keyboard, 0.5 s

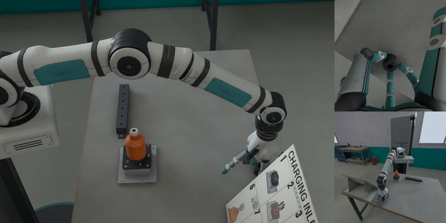R 260 1012 812, 0 100 0, 11 0 99, 41, tips 0 -28 146, 112 -36 130, 17 23 147, -17 23 147, -113 -36 129. Base. Camera 1035, -2 69 73, 100 3 0

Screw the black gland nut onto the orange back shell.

> a1 r9 x22 thumb 0 9 -3 index -2 0 2 middle -4 -6 -3 ring 4 -6 -3 little 2 1 2
